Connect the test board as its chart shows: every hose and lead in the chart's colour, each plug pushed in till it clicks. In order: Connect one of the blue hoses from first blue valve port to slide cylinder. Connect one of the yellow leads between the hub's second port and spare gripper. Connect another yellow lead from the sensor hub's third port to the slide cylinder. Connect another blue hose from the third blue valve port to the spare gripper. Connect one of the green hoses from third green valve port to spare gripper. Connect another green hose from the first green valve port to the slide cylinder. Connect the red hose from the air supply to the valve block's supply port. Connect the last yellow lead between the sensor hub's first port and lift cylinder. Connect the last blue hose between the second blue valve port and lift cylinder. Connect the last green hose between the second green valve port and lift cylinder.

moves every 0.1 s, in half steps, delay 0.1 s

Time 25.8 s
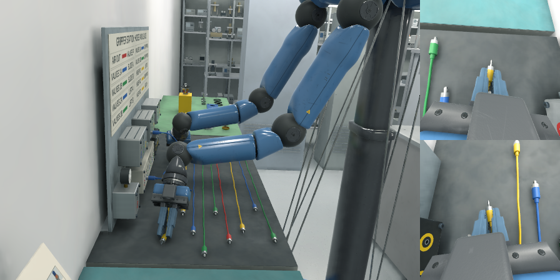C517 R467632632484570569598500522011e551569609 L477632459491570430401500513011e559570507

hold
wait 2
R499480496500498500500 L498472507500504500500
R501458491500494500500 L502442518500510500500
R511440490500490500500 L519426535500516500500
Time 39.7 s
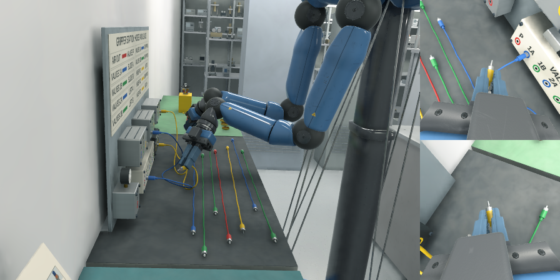C517 R479611651453571552575500566011e584578619 L484609529457570443420500560011e577576522

R500476455500466500500 L497468580502534499500
R500476455500466500500 L496468581502536499500
R500474453500464500500 L496470581500536500500
R502474452500464500500 L495470579500534500500
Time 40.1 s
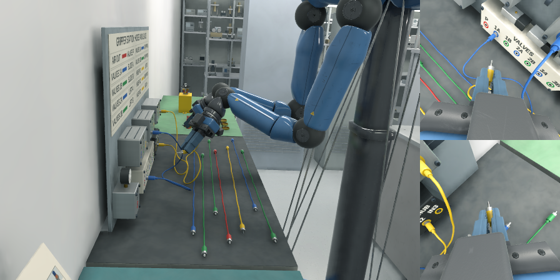C517 R479605641441571538554500584011e591579618 L483601547444571457440500580011e578576524

R502476452500466500500 L497468580500534500500
R502476452500466500500 L498468582500534500500
R502476452498464501500 L496470581502536499500
R494482455498464501500 L490470576502536499500
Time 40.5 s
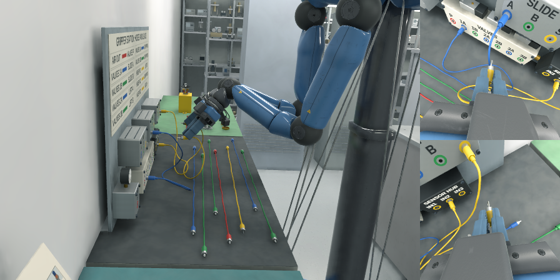C517 R479599629432571518526500597011e596579618 L482594567434571476466500594011e577575529

R483492459500466500500 L478472568500534500500
R457516469500468500500 L448482549500532500500
R435540481500472500500 L422492527500528500500
R439542491500480500500 L424496509503522501500
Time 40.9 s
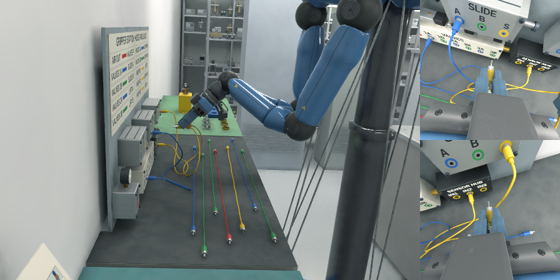C517 R473601622430571503504500600011e593579618 L474590578430571490487501599011e573573533

R454532496500488500500 L442500500503514501500
R478516498 L471500498
L495498498
hold
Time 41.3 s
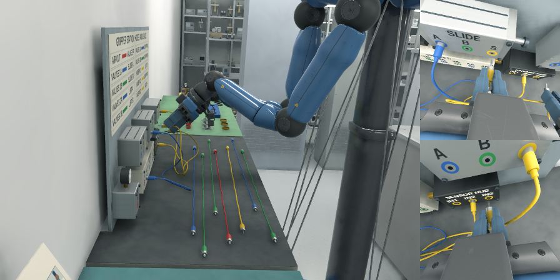C517 R464607621430571498496500600011e585578619 L463590579429571497496500600011e566570534

L504496499500500500500
hold
hold
R489522500498498501500 L494502500
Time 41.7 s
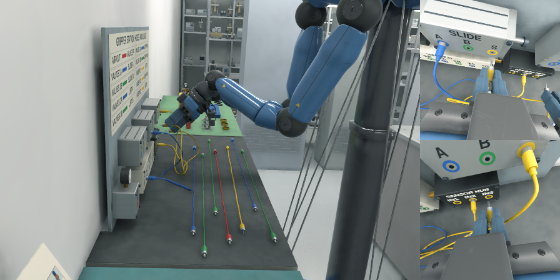C517 R465606621430571498496500600011e585579619 L464589579429571497496500600011e567570534

R483542500 L493500498499500498500
R483548500 L493498498
R485544499 L494498500
R487530499 L494500500
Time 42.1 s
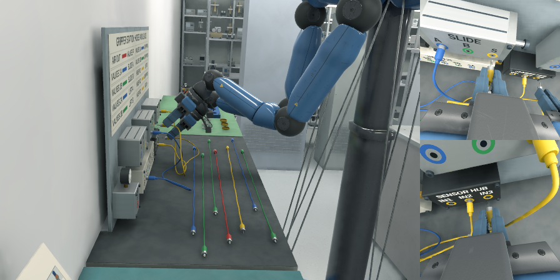C517 R461616621429571497496500600011e582578619 L462589578430571497496500600011e565570534

R487514499 L492500501
R487506499 L489500500
R487502499 L487500499
R483498500 L482498498
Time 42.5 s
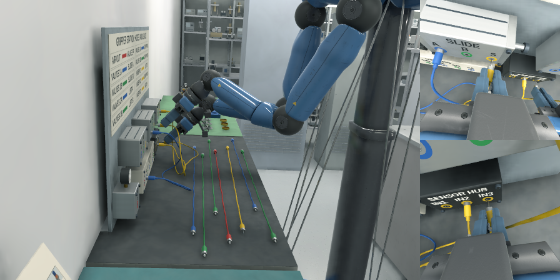C517 R458618620429571497496500600011e579578619 L460589578430571497496500600011e563569535

R477498500 L476498498
R466498500 L470498500
R461502499 L466500500
R468502499 L466500500
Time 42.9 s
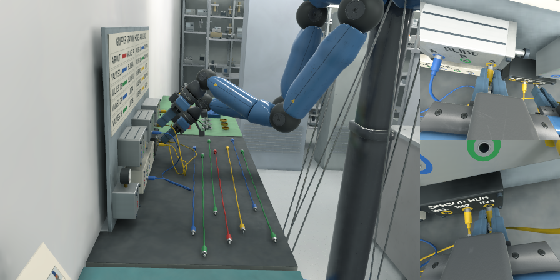C517 R454618620430571497496500600011e574577619 L456589578431572497496500600011e560567536

hold
R484500502 L481498501
R490500502 L487498500
R492500501 L489498500
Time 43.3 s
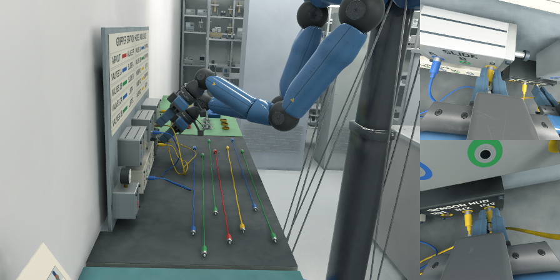C517 R454618620430572497496500600011e574577619 L456589578431573497496500600011e559567536

hold
hold
R492500501501500502515 L489498500500500504514
R494500500501500502512 L491498499500500504512
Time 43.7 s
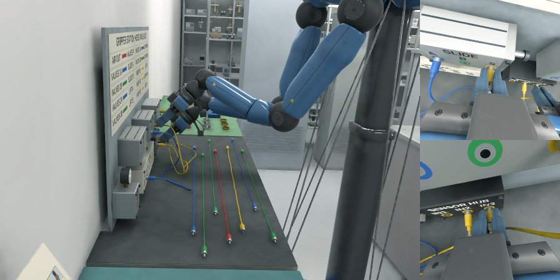C517 R454618620430571497496500600011e574577619 L456589578431572497496500600011e560567536

L494498500
R496500501 L498502501
R500502500
R508496499 L508496499
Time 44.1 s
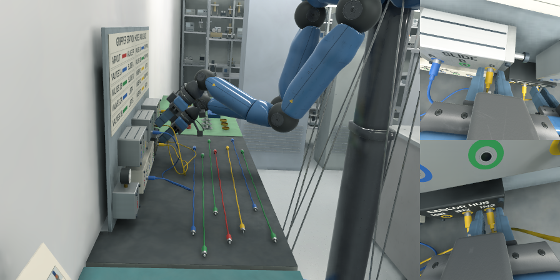C517 R453619620430571497495500600023e575577619 L455590578430571497496500600023e560567536

R524478502 L528476500
R544458503498502501500 L549460501500498500500
R559442504500506500500 L573460501500490500500
R568434505500512500500 L588470497500482500500
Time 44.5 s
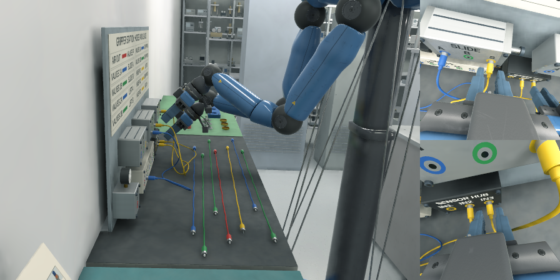C517 R460612621430571497497501600023e580578619 L463584578430571496495500600023e563569535

R570432506500516500500 L585486475500474500500
R567438509500520500500 L572500448500468500500
R554458512500528500500 L546514421500466500500
R539478518500534500500 L522524404499466498500
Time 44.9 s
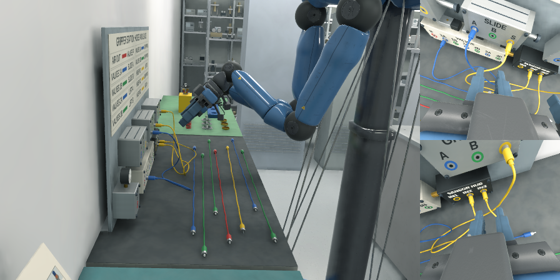C517 R475598623430571507511501599023e592579618 L481581571432571482475500597023e573573533

R520496520500534500500 L511530396499466498500
R508508523500534500500 L509530397500466500500
R506514521500534500500 L511530398498466501500
R508514523500534500500 L512528400498466501500
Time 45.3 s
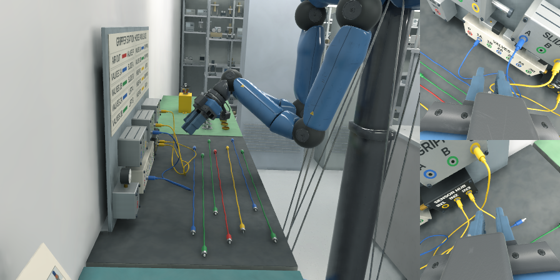C517 R480598627434571525536501593023e595579619 L483588548439571466451500587023e578576525

R508514523500534500500 L512526400500466500500
R508514523502534499500 L514528399499466498500
R508514521502534499500 L514528399497466499500
R508514521500534500500 L513528402498466501500
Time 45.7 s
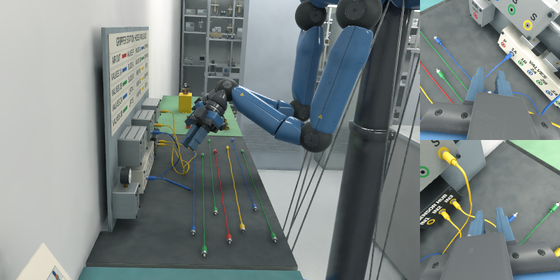C517 R482601633443571542559500580023e593579618 L486594525450571451430500571023e582577519

R508516521500534500500 L513528402500466500500
R508516523499536498500 L515528401500468500500
R510514522499536498500 L515528401500468500500
R511514519500534500500 L513528403500466500500
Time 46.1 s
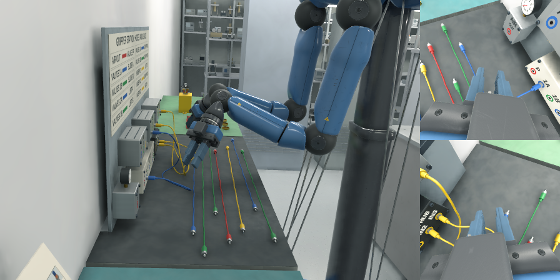C517 R483605637456571555579500561023e587579618 L489601503464571440414500551023e584578515

R511514519500534500500 L514532405498466501500
R509518520500534500500 L513536408498468501500
R509534520500534500500 L511548413500472500500
R509548518500532500500 L510556424500474500500
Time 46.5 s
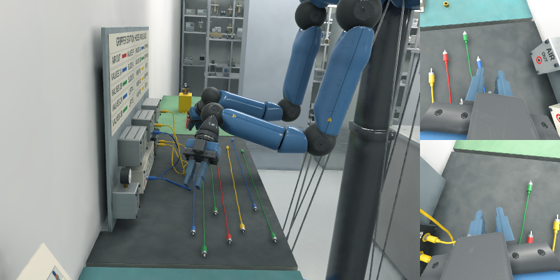C517 R485609642472571565592501539023e581578617 L492609482480571432404500528023e583578513

R509550514500526500500 L508550442500480500500
R508540510500518500500 L504536460500488500500
R504522505500510500500 L504518482500494500500
R501506502 L503504497
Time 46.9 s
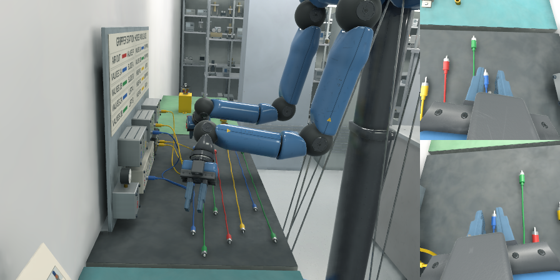C517 R487619645484571569598500522023e576577616 L494619470490571431401501515023e580577511

hold
hold
hold
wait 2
R501498497 L498498501
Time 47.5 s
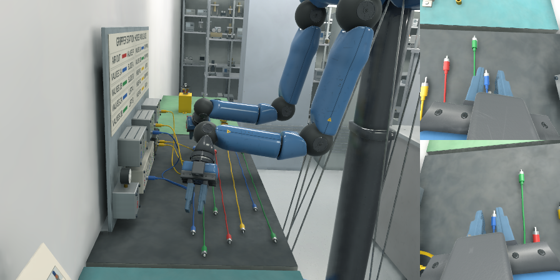C517 R487619645485571569598501521023e575577616 L494619470490571431401500515023e580577511

hold
hold
hold
R502524499499500498500 L502524499498498501500
R502550499 L503550501498496501500
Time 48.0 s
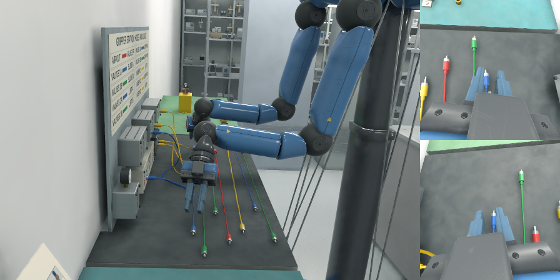C517 R487619644485571569598501521023e575577616 L494619470490571431401500515023e580577511

R500558500 L503558501
R500552500 L501552502
R502532499 L500532500
R502508499500500500500 L500510500
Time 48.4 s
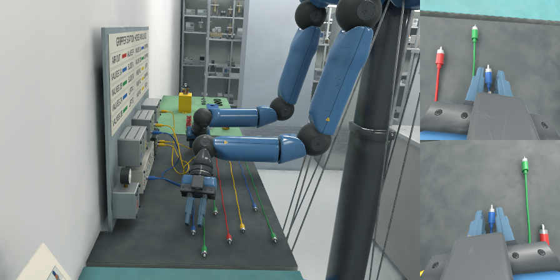C517 R487631644485571569598500521023e574577616 L494630470491570430401500513023e579577511

hold
hold
R500502500500500500477 L502500499500500500477
hold
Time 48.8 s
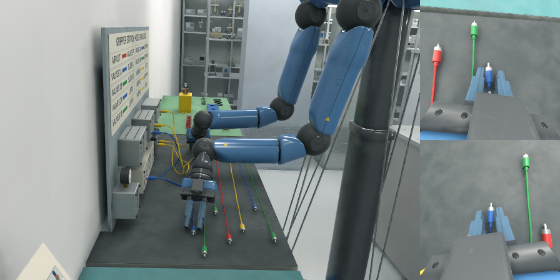C517 R487632644485571569598500521023e574577616 L494632470491570430401500513023e579577511

hold
hold
hold
hold
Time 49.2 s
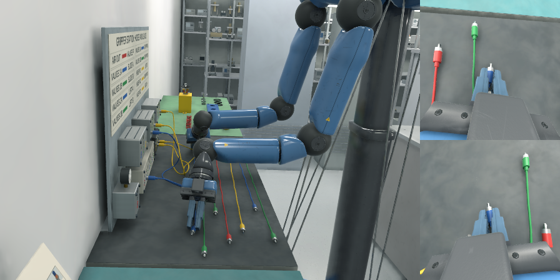C517 R487632644485571569598500521011e574577616 L495631470491570430401500513011e579577511

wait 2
R502472495499496498500 L498472507500504500500
R501444487499490498500 L499444520500510500500
R497434480500480500500 L497436544500520500500
R495438474501472502500 L493444569500528500500
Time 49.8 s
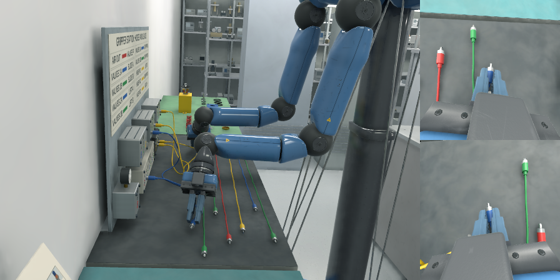C517 R487624642482571568596499527011e578578616 L494624474486570430402500519011e583578511

R494450472501468502500 L488458583500532500500
R490462474500466500500 L486470590500534500500
R488470474500464500500 L485476593500536500500
R490470474500464500500 L485476593500536500500
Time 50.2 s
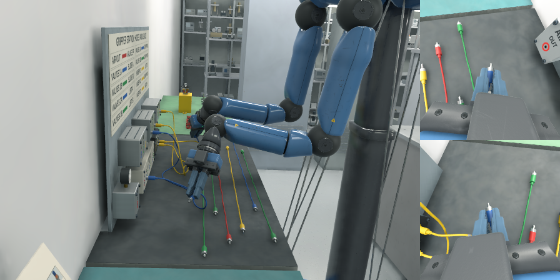C517 R486613636465571561587500550011e585579617 L492615493469570436410500543011e588578513

R492468473500464500500 L486474595500536500500
R492468473500466500500 L486474595500534500500
R491468471500466500500 L488474594500534500500
R491468471500464500500 L486474595502536499500
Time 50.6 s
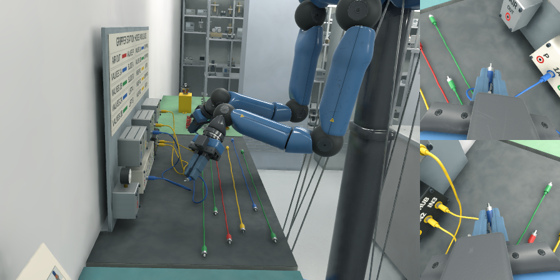C517 R484607630450571549570500572011e591579618 L489609513454570446424501565011e589578514

R491470471500464500500 L487476597502536499500
R494470472500466500500 L489476596500536500500
R494468472501466502500 L489474596500536500500
R493468470500466500500 L489474596503536501500
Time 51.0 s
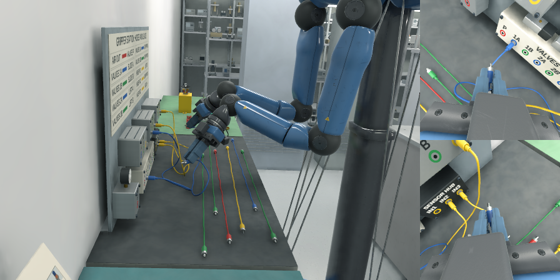C517 R482600623438571534548499588011e595579619 L486604535441570461445501584011e587578517

R493468470500464500500 L489474596503534501500
R491468471498464501500 L488476594500534500500
R485472471498466501500 L479484589500536500500
R471474472500466500500 L468496580502536499500
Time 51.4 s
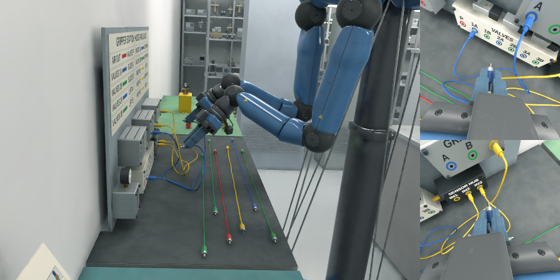C517 R481593618432571518526500597011e595579619 L484599554433570476466500594011e584577520

R441482479500468500500 L445518554502532499500
R417492484500472500500 L427538527500526500500
R422498490500480500500 L433542508500520500500
R443498495500488500500 L451532499502514499500
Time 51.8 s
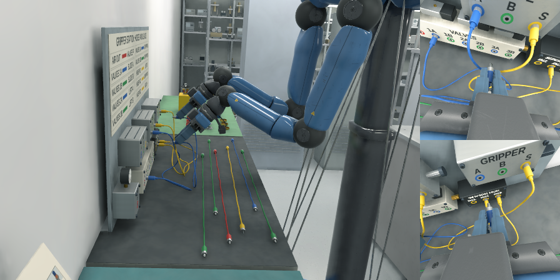C517 R467589612429571500500500600011e580578618 L470603567429571494491501600011e576575525

R473498497 L477516496
R496496500
R504496500500500500500
L502498499
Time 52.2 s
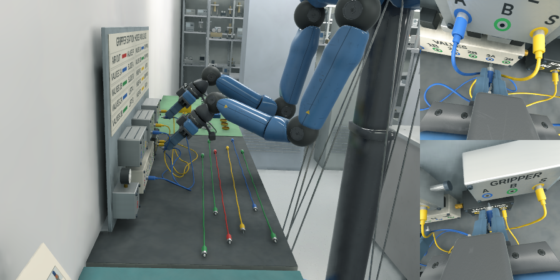C517 R461589612429571497496500600011e577577618 L466607566429571497496500600011e574575525

hold
R498502501
hold
R498500501 L496514500
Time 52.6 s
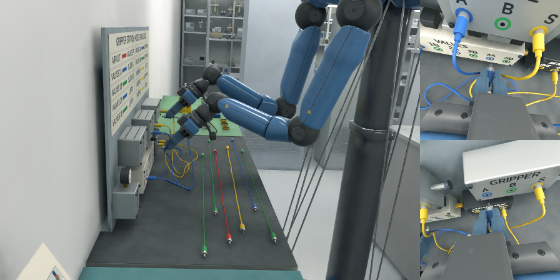C517 R461589612430571497496500600011e577577618 L466607566429571497496500600011e574575525

R497500499 L489532500498500501500
R496500500 L485542499
R494498500 L483544500
R492498501 L485534499
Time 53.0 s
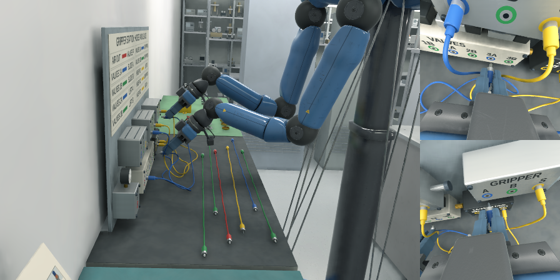C517 R461589612430571497496500600011e576577617 L464613566429571496496501600011e573574526

R491500499 L487520499
R491500499 L487508499
R489498500 L487502500
R487498499 L487500500
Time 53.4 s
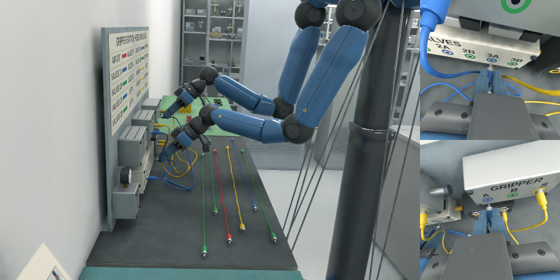C517 R458589612430571497496500600011e574577617 L460618566429571496496501600011e570573527

R483500500 L483498500
R478500499 L478498499
R472500500 L471498498
R470500500 L470500498
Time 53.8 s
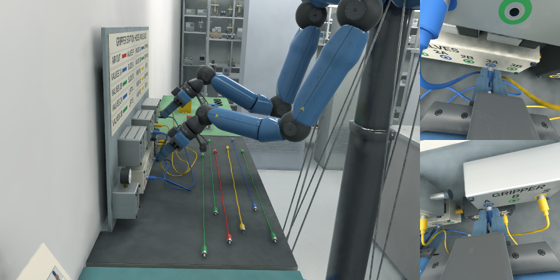C517 R456589612430571497496500600011e571576617 L458618566430571496496501600011e567572528

R472502500 L472500500
R485500501500500504500 L485498499
R492500501 L492498501
R494500502 L494498500
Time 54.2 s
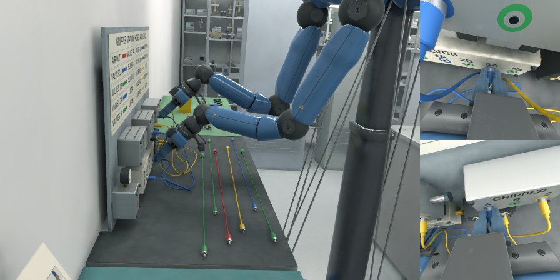C517 R455589612431572497496500600011e569576617 L456618566430572497496501600011e566571528

R494500500 L494498500
hold
hold
R494500500501500502515 L494498500501500502514
